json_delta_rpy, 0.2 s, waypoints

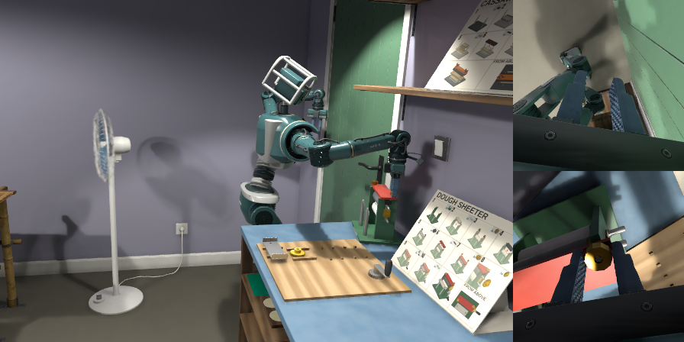R 324 -566 208, 1 0 -100, -41 -91 -1, 29. L 329 357 319, -1 0 -100, 86 -52 -1, 27. Base. Camera -511 -1954 630, 20 95 -23, 98 -20 4

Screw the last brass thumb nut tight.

{"right": {"position": {"x": 0.0, "y": 0.1, "z": 0.0}, "rotation": {"roll": 0.0, "pitch": 0.0, "yaw": -0.1}, "grip": 0.11}, "left": {"position": {"x": -0.3, "y": 0.1, "z": 0.0}}, "base": {"forward": -0.3, "left": 0.0, "turn_left": 0.0}}
